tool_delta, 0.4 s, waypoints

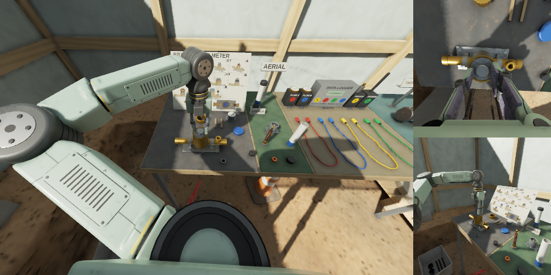R -26 399 395, 0 100 0, 100 0 2, 35. Camera 520, 0 76 65, 100 0 0

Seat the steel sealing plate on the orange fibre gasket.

R500500500500500500477
